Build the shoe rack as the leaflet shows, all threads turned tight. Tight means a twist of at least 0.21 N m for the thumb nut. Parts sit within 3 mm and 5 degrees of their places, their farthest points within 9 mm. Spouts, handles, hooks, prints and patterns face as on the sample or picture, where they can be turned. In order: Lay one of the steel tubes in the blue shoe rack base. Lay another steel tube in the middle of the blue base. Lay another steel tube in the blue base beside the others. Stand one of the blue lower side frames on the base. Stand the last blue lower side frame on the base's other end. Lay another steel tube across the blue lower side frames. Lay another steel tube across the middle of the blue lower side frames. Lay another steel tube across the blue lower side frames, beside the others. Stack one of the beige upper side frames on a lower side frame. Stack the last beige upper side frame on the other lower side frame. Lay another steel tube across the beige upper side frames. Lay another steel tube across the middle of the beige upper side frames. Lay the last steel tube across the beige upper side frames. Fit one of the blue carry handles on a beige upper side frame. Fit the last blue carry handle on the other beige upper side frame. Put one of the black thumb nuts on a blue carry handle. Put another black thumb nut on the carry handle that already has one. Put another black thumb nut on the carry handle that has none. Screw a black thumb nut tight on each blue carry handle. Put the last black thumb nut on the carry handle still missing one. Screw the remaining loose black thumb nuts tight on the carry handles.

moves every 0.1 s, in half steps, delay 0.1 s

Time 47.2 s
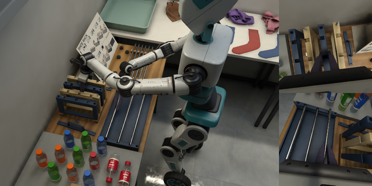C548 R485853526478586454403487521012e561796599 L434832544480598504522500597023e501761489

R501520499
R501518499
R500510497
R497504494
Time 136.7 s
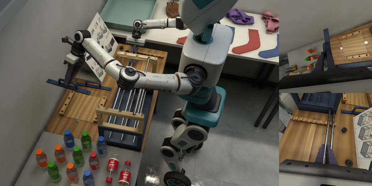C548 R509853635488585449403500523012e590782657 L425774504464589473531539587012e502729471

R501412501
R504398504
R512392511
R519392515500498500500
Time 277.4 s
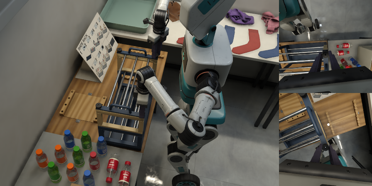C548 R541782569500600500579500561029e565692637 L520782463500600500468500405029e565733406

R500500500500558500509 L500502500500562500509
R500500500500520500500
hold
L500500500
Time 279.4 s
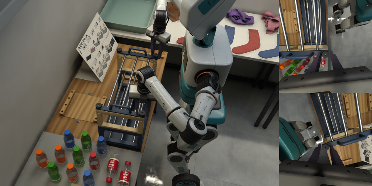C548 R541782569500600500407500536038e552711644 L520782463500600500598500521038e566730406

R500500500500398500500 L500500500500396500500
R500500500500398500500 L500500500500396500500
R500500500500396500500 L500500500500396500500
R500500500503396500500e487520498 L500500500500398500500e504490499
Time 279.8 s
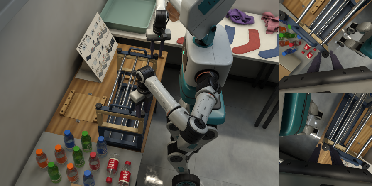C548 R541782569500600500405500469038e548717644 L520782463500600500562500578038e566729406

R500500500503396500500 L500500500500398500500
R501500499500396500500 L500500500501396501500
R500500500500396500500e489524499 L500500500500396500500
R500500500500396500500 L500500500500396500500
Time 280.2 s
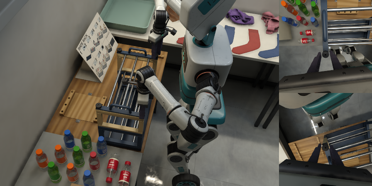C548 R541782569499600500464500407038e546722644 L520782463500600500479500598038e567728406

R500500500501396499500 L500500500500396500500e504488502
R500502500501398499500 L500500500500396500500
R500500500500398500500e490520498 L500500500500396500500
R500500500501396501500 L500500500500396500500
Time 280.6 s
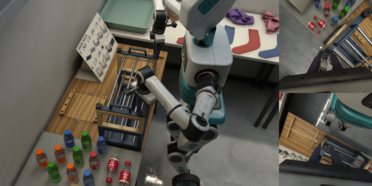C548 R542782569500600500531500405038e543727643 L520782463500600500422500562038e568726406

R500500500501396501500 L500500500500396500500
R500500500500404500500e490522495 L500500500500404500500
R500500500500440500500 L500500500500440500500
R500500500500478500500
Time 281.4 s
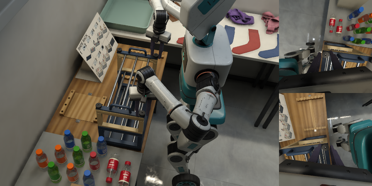C548 R541782569500600500588500453038e541731642 L520782463500600500400500491038e568726406

hold
hold
hold
hold
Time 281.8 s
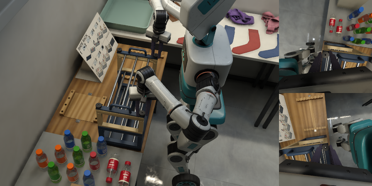C548 R541782569500600500588500453029e541731642 L520782463500600500400500491029e568726406

R500500500500506500500 L500500500500506500500
R500500500500542500500 L500500500500544500500
R500502500500582500500e508478503 L500500500500584500500e500500503
R500502500500600500500 L500500500500600500500
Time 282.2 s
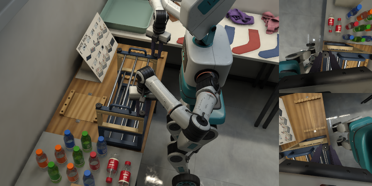C548 R541782569500600500576500435029e542729643 L520782463500600500401500514029e568726406

R500502500500604500500 L500500500500602500500
R500502500500604500500e511474503 L500500500500604500500
R500502500500604500500 L500500500500604500500
R500502500500604500500 L500500500500604500500
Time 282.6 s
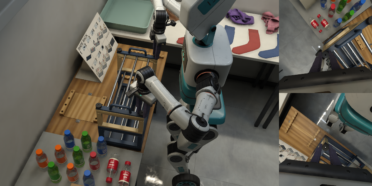C548 R541782569500600500498500400029e544724643 L520782463500600500447500585029e567727406

R500502500500604500500e515474502 L500500500500604500500e497502500
R500502500499604501500 L500500500499604501500
R500502500499604501500 L500500500499604501500
R500502500500602500500e514474501 L501500499500604500500
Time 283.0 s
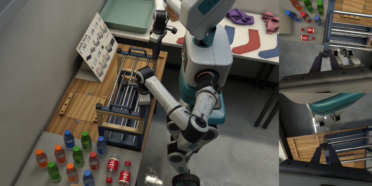C548 R541782569500600500428500431029e547719644 L520782464500600500523500597029e567729406

R500502500500602500500 L501500499500604500500
R500502500499604501500 L500500500499604499500e497500500
R500502500499604501500 L500500500497604500500
R500502500500604500500 L500500500499604501500
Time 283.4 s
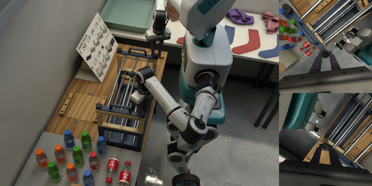C548 R541782569500600500400500492029e550713644 L520782464500600500579500561029e566729406

R500502500500604500500e519472497 L499500499500604500500
R500502500500602503500 L499500499500604500500e500500500
R500502500499602501500 L500500500500604500500
R500502500500604500500 L500500500499604501500
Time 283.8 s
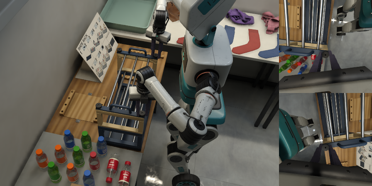C548 R541782569500600500430500572029e554707643 L520782463500600500597500477029e566730406

R500502500500604500500 L500500500500604500500
R500502500500604500500e522470491 L499500499500604500500e500502500
R500502500500602500500 L500500500500604500500
R500502500500602500500 L500500500500604500500
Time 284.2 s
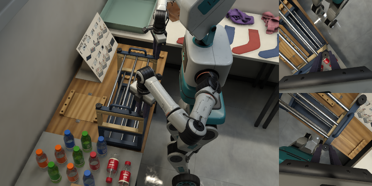C548 R541782569500600500501500600029e558701641 L520782463500600500553500415029e565732406

R500502500500604500500 L500500500500604500500
R500502500500604500500e524464484 L500500500500604500500e499500501
R500502500500604500500 L500500500500604500500
R500502500500602500500 L500500500500604500500
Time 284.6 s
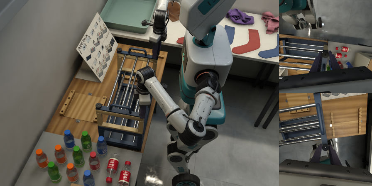C548 R541782569500600500564500577029e563694638 L520782463500600500487500401029e565732405

R500502500500596500510 L500500500499598499510
R500502500500560500509 L500500500500560500509
R500502500500522500500 L500500500500522500500
hold
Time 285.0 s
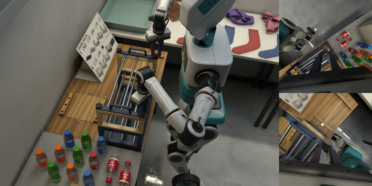C548 R541782569500600500595500531039e566690636 L520782463500600500436500423029e565734405

hold
hold
R500500500500492500500 L499500501500492500500
R500500500500456500500 L499500501500456500500e503492500
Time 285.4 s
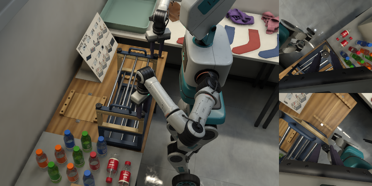C548 R541782569500600500595500531038e566690636 L520782463500600500436500423038e564734406

R500500500500416500500 L500500500500416500500
R500500500500398500500e479528516 L500500500500400500500
R500500500500396500500 L500500500500396500500
R500500500500398500500 L500500500500396500500
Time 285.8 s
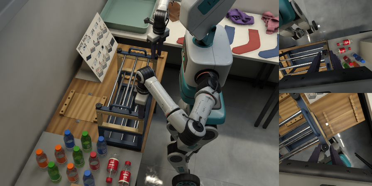C548 R541782569500600500560500580038e561696639 L520782463500600500491500400038e565732406

R500500500500398500500 L500500500500396500500e503492500
R500502500500396500500 L500500500500396500500
R500502500500396500500 L500500500500396500500
R500500500500396500500e483526508 L500502500500396500500
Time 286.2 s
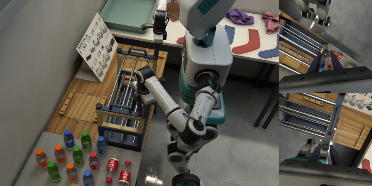C548 R542782569500600500476500597038e556704642 L520782463500600500572500430038e565731406

R500500500500396500500 L500500500500396500500
R500500500500396500500 L500500500500396500500e504494499
R500500500500398500500 L500500500501396501500
R500500500500398500500e486522502 L500500500501396501500
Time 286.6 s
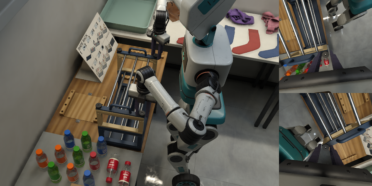C548 R541782569500600500415500552038e552710643 L520782463500600500600500502038e566730406

R500500500500396500500 L500500500500398500500
R500500500500396500500 L500500500500398500500e504488502
R500502500501396499500 L500500500500396500500
R500500500501396499500e486522499 L500498500500396500500
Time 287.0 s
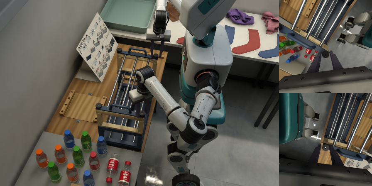C548 R542782569500600500401500486038e549716644 L520782463500600500577500564038e566729406

R500500500500396500500 L500500500500396500500
R500500500500396500500 L500500500500396500500
R500500500500396500500e487522498 L500500500500396500500
R500500500500398500500 L500500500500396500500
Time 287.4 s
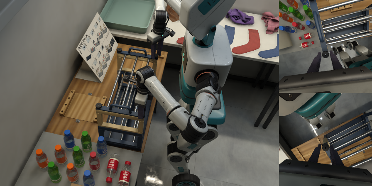C548 R542782569500600500440500420038e546721644 L520782463500600500509500600038e566728406

R500500500501398501500 L500500500500396500500e504494499
R500500500501396501500 L500500500500396500500
R500500500501396499500e488522495 L500500500500396500500
R500502500501396499500 L500500500500396500500e504490502
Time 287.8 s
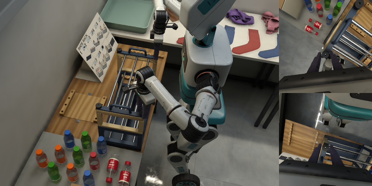C548 R542782569499600500514500401038e543726643 L520782463500600500435500576038e567727406

R500500500500396500500 L500500500500396500500
R500500500500396500500 L500500500499398501500
R500500500501404501500e489520494 L500502500500404500500
R500500500501440501500 L500500500500440500500
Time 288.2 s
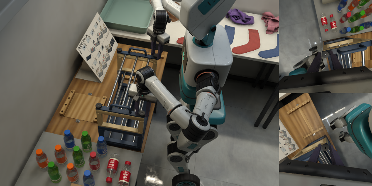C548 R541782569500600500580500439038e541731642 L520782463500600500400500510038e568726406

L501500499500478500500
hold
L500500500
hold
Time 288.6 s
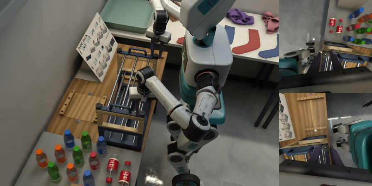C548 R542782569499600500589501454038e541732642 L520782463500600500400500491038e568726406

R500500500500500497500
R500498500500500497462 L500500500500500500462
hold
hold
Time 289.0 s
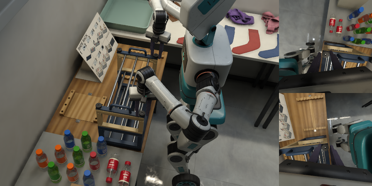C548 R541782569500600500589500454029e540732642 L520782463500600500400500491038e568726406

R500500500
hold
hold
R500500500500506500500 L500500500500508500500
R500500500500542500500 L500500500500544500500
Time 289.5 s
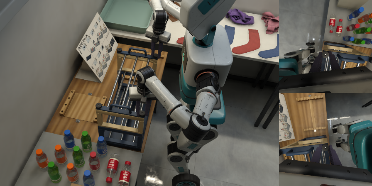C548 R541782569501600500589500454029e540732642 L520782463500600500400500492029e568726406

R500500500500582500500e511476503 L500500500500584500500
R500500500500600500500 L500500500500600500500e499500501
R500500500500604500500 L500500500500602500500
R500500500500604500500 L500500500499604499500
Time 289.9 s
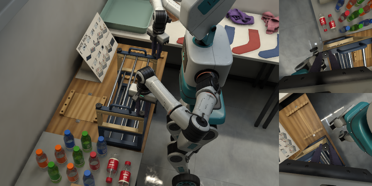C548 R541782569501600500538500407029e543727643 L520782463500600500419500558029e568727406

R500500500500604500500 L500500500499604499500
R500500500500604500500e513472502 L500500500500604500500e500502503
R500500500501604499500 L500500500500604500500
R500502500501604499500 L500500500500604500500
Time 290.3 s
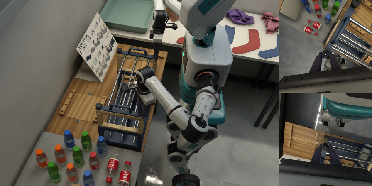C548 R541782569501600500470500404029e545722644 L520782463500600500474500597029e567728406

R500502500501604501500e513472499 L500500500500604500500
R499502501501604501500 L500500500500604500500
R499502501501602499500 L500500500500604500500
R500502500501602499500e514474498 L500500500500604500500e500500500
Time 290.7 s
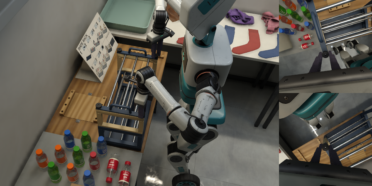C548 R541782569500600500412500453029e548717644 L520782463500600500550500586029e566730406

R500502500500604500500 L500500500500604500500
R500502500500604500500 L500500500499604501500
R500502500501604499500e514472495 L500500500499606501500
R500502500501604499500 L499500499500604500500
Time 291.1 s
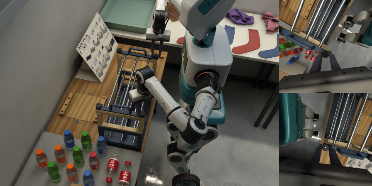C548 R541782569501600500408500539029e552710643 L520782464500600500599500515029e566730406

R500502500500604500500 L499500499500604500500
R501502501500604500500e517472495 L500500500500604500500e500500500
R501502501500602500500 L500500500499604501500
R500502500500602500500 L500500500499604501500
